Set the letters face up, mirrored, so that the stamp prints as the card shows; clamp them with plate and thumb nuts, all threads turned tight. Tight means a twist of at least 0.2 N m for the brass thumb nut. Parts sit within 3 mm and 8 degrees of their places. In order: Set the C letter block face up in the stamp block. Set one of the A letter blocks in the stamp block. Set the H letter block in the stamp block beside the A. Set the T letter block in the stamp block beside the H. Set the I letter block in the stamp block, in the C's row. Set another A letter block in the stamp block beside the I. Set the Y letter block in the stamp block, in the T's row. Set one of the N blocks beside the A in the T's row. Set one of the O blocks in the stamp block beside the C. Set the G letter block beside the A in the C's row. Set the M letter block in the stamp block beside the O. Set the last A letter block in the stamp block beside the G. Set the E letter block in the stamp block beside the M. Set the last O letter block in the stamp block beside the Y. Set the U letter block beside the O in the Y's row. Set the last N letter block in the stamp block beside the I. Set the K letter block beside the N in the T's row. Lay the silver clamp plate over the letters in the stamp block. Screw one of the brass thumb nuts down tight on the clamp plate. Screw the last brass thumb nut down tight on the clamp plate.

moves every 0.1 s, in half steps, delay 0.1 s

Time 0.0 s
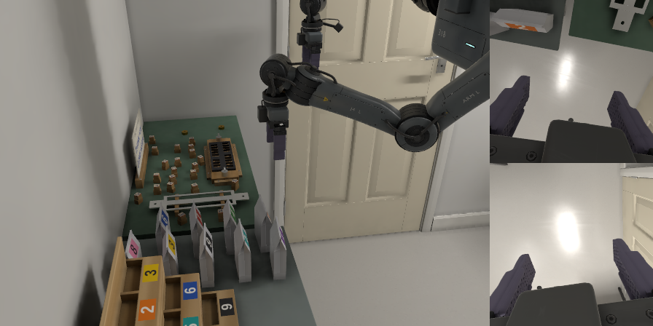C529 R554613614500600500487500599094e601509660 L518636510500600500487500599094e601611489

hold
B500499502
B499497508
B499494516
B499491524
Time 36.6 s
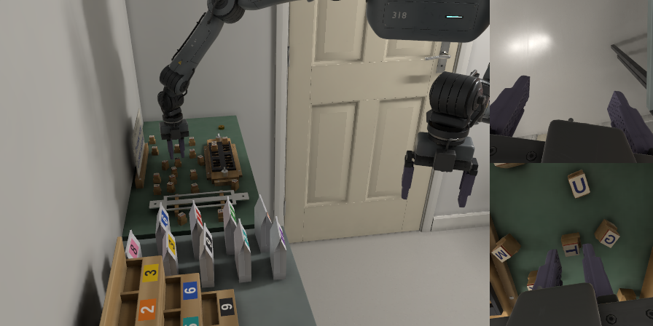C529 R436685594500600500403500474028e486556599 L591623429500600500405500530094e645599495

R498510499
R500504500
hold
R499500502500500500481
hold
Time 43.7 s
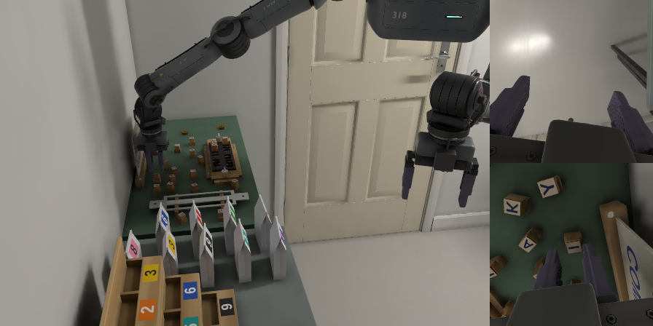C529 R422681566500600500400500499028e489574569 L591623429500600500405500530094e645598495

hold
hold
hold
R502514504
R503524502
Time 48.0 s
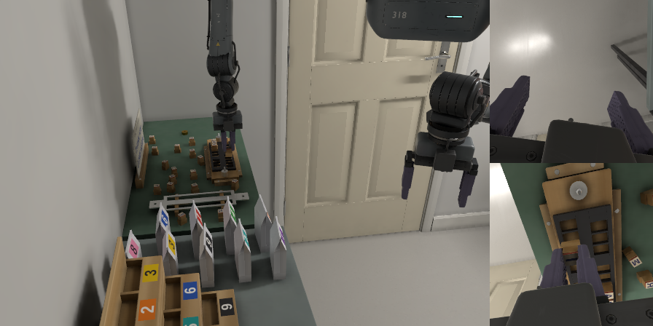C529 R483672583499600498401499487017e484529601 L591623429500600500405500530094e645598495

R502534504479500512500
R499520504484500508500
R504510508
R507506507500500500500
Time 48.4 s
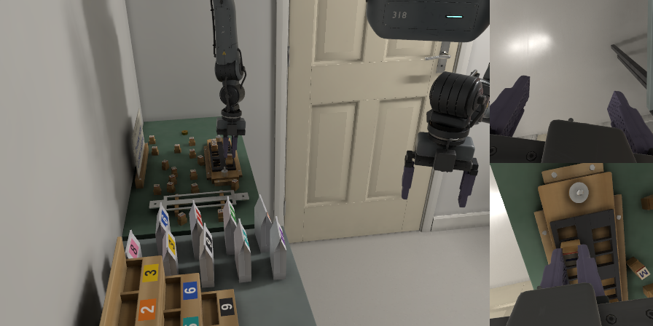C529 R483679584491598484401489488017e483535601 L591623429500600500405500530094e645598495

R505508503508500496500
R501510498516500492500
R499510494525498486500
R497506493525500486500
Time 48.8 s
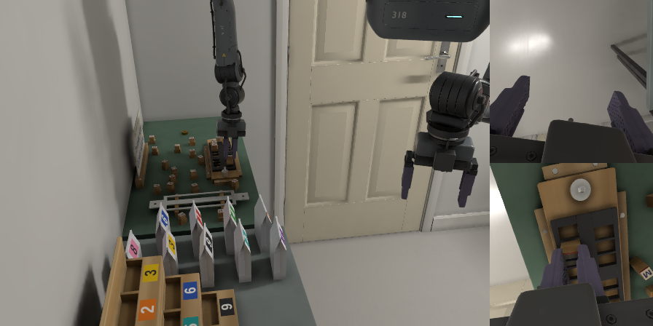C529 R484681584494599488401492488017e483536600 L591623429500600500405500530094e645598495

hold
R498502496503500500500
hold
hold
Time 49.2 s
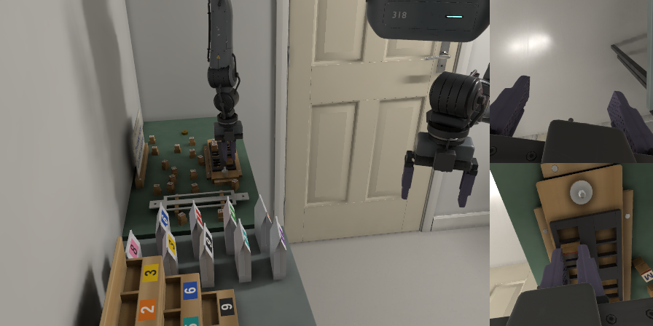C529 R483681583500600500401500487017e483538599 L591623429500600500405500530094e645598495

R500502497500500500511
hold
hold
hold
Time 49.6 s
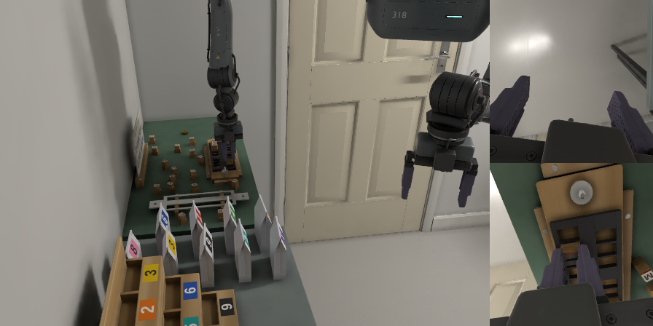C529 R483681583500600501401501487017e483538599 L591623429500600500405500530094e645598495

hold
hold
hold
hold
R500494500
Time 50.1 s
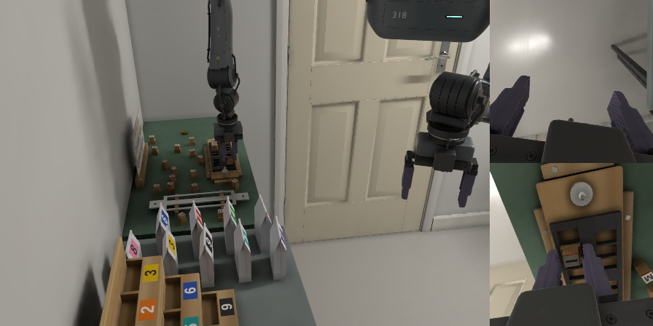C529 R483682583500600500401500487028e483538599 L591623429500600500405500530094e645598495

R499480502
R497470498
R489470487499496502500
R480480473500492500500
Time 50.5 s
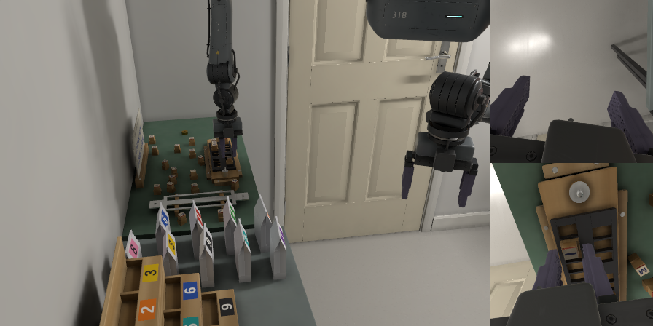C529 R483677582500600500401500487028e483534600 L591623429500600500405500530094e645598495

R463490456500486500500
R448496438500480500500
R441502428500476500500
R440508425500476500500
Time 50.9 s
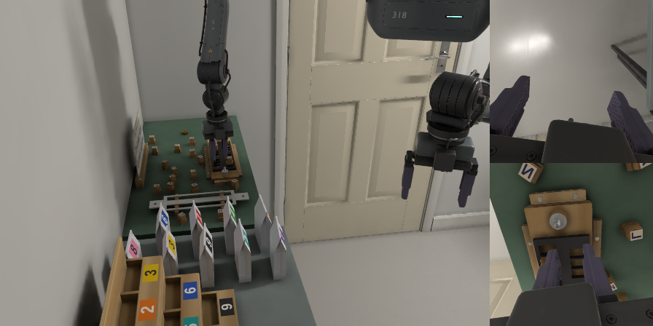C529 R474675572500600500403500474028e483535599 L591623429500600500405500530094e645598495

R440514425500476500500
R442516429500476500500
R446518437500480500500
R456520449500484500500
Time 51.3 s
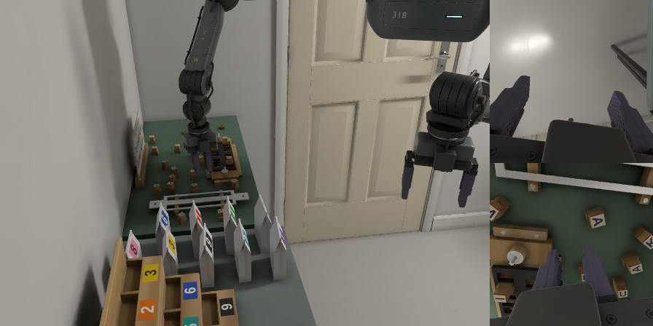C529 R461678556500600500410500457028e482545594 L591623429500600500405500530094e645598495

R471520465500488500500
R485516480
R493510493500498503500
hold
